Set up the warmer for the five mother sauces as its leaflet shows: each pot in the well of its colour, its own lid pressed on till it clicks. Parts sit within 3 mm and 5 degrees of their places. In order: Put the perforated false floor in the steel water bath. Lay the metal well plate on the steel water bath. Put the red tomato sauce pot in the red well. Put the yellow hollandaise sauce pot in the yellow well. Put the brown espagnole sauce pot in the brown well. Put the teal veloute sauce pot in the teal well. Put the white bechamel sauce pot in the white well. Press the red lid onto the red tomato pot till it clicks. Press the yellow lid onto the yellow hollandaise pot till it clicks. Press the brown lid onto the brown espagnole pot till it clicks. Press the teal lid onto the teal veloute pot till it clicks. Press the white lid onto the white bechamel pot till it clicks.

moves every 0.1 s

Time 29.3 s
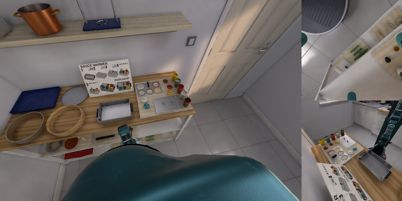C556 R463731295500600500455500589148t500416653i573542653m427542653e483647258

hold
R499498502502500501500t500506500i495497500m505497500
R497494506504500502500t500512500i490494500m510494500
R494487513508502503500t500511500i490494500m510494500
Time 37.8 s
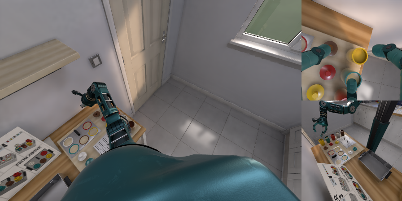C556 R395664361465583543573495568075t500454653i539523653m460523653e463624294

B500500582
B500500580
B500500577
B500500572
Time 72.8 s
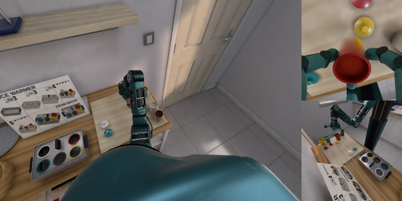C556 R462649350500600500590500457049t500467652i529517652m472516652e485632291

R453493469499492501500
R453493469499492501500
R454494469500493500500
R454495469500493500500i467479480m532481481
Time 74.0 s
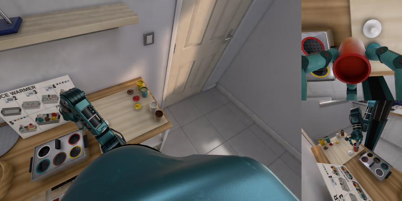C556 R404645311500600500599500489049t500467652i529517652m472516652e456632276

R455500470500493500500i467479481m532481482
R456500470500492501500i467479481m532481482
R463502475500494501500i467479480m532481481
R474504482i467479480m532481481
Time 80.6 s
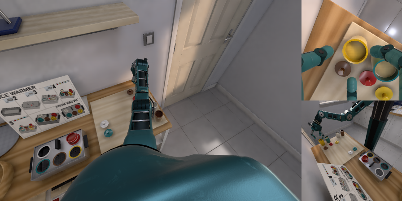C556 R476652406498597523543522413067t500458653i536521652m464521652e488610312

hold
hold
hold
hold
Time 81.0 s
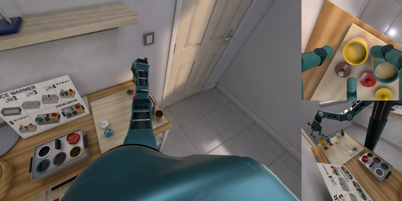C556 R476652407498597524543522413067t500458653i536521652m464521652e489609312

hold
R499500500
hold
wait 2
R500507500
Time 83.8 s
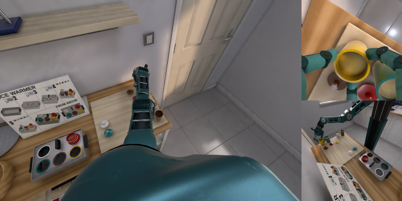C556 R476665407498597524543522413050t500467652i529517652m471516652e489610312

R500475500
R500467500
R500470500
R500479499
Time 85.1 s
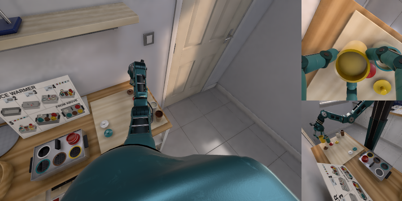C556 R470651397495597524551523417050t500467652i529517652m471516652e487618306

R470493455500487500500
R470493454499487500500
R470493455499487500500
R470493455499487500500
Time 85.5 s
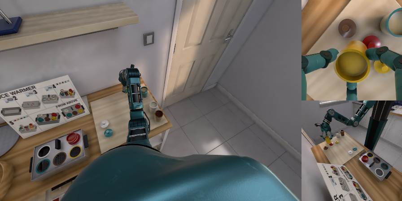C556 R457648379491597523565523428050t500467652i529517652m471516652e483628295

R470494454499487500500
R469494454498487500500
R469494454498487500500
R469494454499487500500
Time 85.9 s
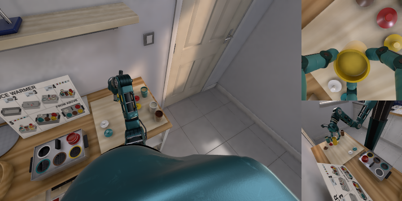C556 R445646360488597520578522441050t500467652i529517652m471516652e479634287

R469495454499486500500
R469496454499486500500
R469496454499487500500
R469496454499487500500
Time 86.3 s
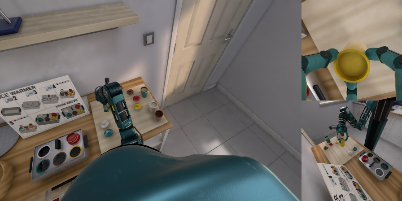C556 R432644341484597517587522457050t500467652i529517652m471516652e475638279

R469496455499487500500
R470498455499487500500
R470498455499487500500
R470498454499487500500
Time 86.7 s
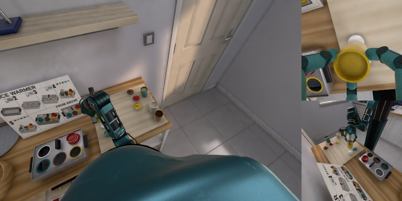C556 R419643322482597514594521474050t500467652i529517652m471516652e471640272

R469498455500487500500
R470499455500487500500
R470499454499487500500
R470500454499487500500
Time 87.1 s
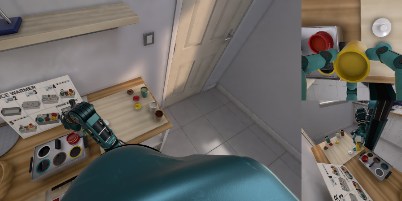C556 R406643303480598510598521492050t500467652i529517652m471516652e466641266

R470500456500488500500
R471501457500488500500
R473501459499489500500
R479503469499493500500
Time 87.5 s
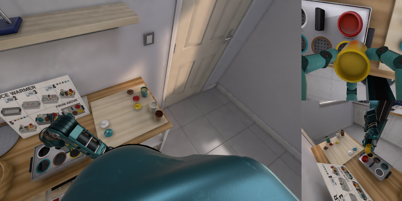C556 R394644284480598507598520509050t500467652i529517652m471516652e460640260

R487504481
R494503491i466480480m533482481
Rm533482481
Rm533482481
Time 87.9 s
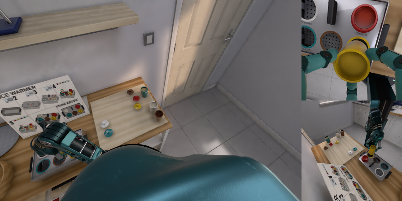C556 R390645279479598506597520511050t500467652i529517652m471516652e459641257

Rm533482482
Rm533482482
Rm533482481
R501499500m533482481
Rm533482481
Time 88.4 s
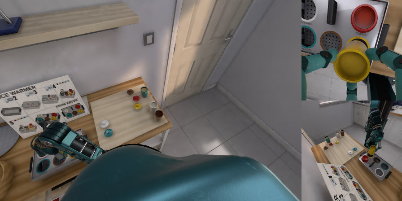C556 R390645279479598506597520510050t500467652i529517652m472516652e460641257

Rm533482482
R501499500m533482482
Ri466480480m533483481
Ri466480480m533483481
R501504500i466480480m533483481
R501511499m533483482
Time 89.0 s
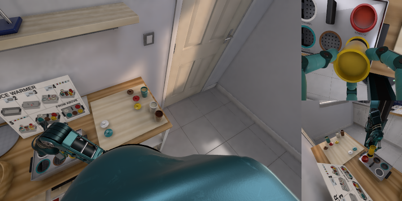C556 R391647279479598506597520510049t500467652i529517652m472516651e460641257

R501518499m533483482
R501521499m533483482
R501521500m533483482
R501517500m533483482
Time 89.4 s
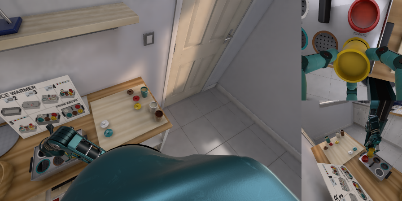C556 R391655279479598506597520510049t500467652i529517652m472516652e465643254

R501518500t500527489m533483482
R500523500m533483482
R500524500i466480480m533483481
R500521500i466480480m533483481
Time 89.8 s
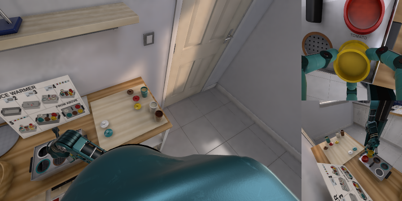C556 R391664279479598506597520510050t500467652i529517652m472516651e470645252

R500513500i466480480m533483481
R501506500m533483482
Rm533483482
Rm533483482
Rm533483482
Rt500514495i482489492m518491493
Rt500501500i499500500m501500500
Rt500499500i501500500m499500500
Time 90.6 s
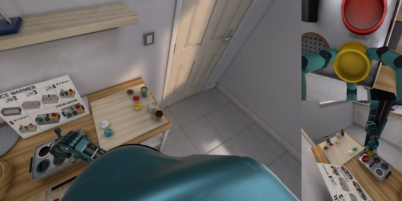C556 R391667279479598506597520510053t500465652i531518652m470517652e471646251

R500501500t500499500i501501500m499501500
Rt500499500i501501500m499501500
Rt500498500i502501500m498501500
Rt500497500i502501500m498501500
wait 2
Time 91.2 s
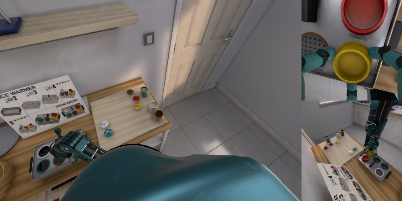C556 R391667279479598506597520510060t500462652i533519652m467519652e472646251

Rt500499500m499501500
R500495500
R500487500i501500500
R502478501500501500500t500497500i503502500m497502500
R507470504500502500500
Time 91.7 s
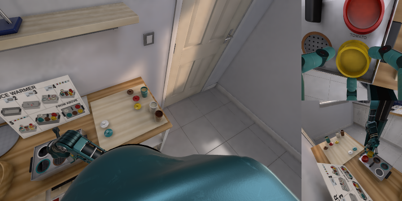C556 R391662279479598506597520510062t500461652i534520652m466519652e470645252

R516472510500505500500t500497500
R529481518500508500500
R540491525499511499500
R546496528499512500500
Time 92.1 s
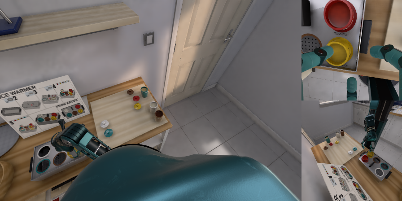C556 R402654286480598508598521500067t500458652i536521652m464521652e472645254

R547498529500512500500
R548500528500512500500
R549500527500512499500
R549499527500513499500
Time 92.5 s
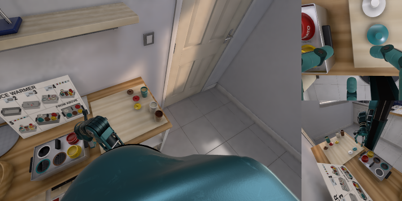C556 R422653298480597511596521482067t500458652i536521652m464521652e481647253

R549499527500513500500
R550500526500513500500
R551500525500512500500
R551499524500512499500
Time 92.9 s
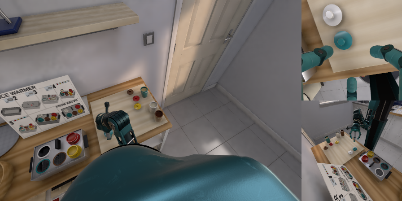C556 R443653308481597514591522465067t500458652i536521652m464521652e487648252

R551499523501512499500
R551500523501513499500
R552500522500513500500
R552499521500512500500
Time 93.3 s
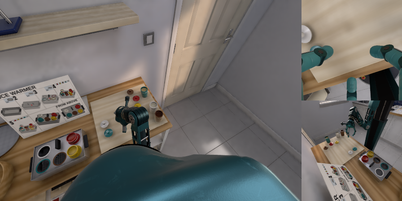C556 R464653318484597517583523449067t500458652i536521652m464521652e492648253

R552499521500512499500
R552500520500512499500
R553500519500513500500
R553500517500513500500
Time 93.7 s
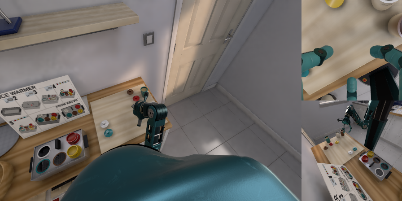C556 R487652326486597519573523436067t500458652i536521652m464521652e497647258

R553500517500512499500
R551500516500512499500
R544500514500509499500
R531500510500505500500
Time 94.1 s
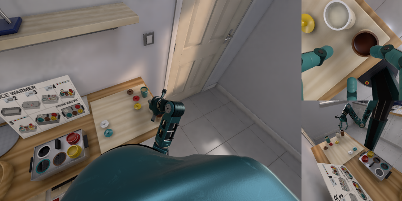C556 R507652333489597521562523425067t500458652i536521652m464521652e503645263

R517500506
R507500502501500499500
R501500500
hold
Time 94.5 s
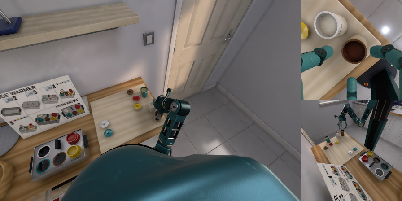C556 R512652334490597522561523424067t500458652i536521652m464521652e505644265

hold
hold
R500507502
R500515503
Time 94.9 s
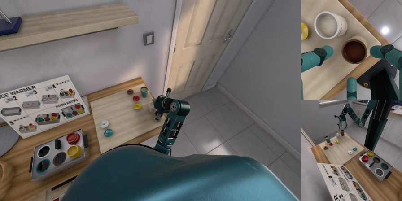C556 R512653334490597522561523424067t500458652i536521652m464521652e505645264

R499525503
R499531503
R500528501
R500519500
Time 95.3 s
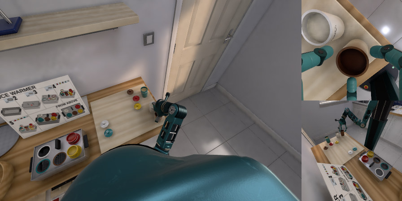C556 R512665335490597522561523424067t500458652i536521652m464521652e502646259

R500510500
hold
hold
hold
Rt500505500i496498500m504498500
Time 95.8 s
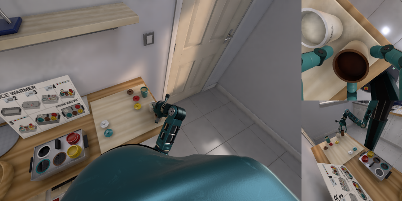C556 R512667335490597522561523424067t500458652i536521652m464521652e502647258

hold
Ri496498500
Rt500505500i496498500m504498500
Rt500505500i496498500m504498500
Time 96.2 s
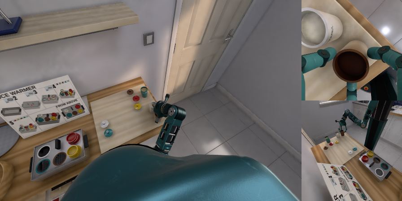C556 R512667335490597522561523424056t500464652i531518652m469518652e502647258

Ri496498500
Rt500499500i500500501m504498500
Rt500510497i488493496m512493496
Rt500521492i475485488m524486489
Rt500530487i465480480m533481481
R500497500
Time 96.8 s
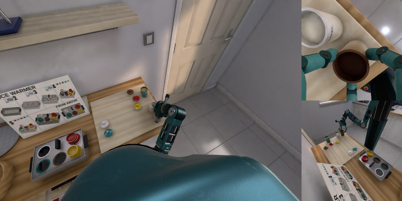C556 R512667335490597522561523424050t500467652i529517652m471516651e502647258

R500491500
R500481500500500500500
R500471500t500527489
R500469500
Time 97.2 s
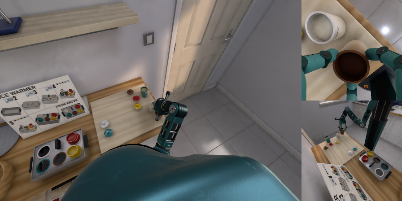C556 R512658335490597522561523424050t500467652i529517652m471517651e503646261

R500475500
R500485500
hold
hold
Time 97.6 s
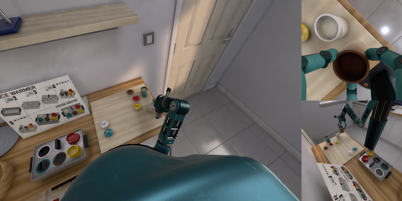C556 R512653335490597522561523424050t500467652i529517652m471517651e505644265

hold
R493498497500499500500
R484497494500497500500
R470495489500494500500
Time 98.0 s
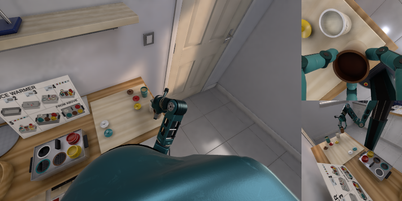C556 R507653334490597521563523426050t500467652i529517652m471516651e504645264

R458494485500491500500
R451493483500489500500
R449493483499489500500
R449493482499489500500
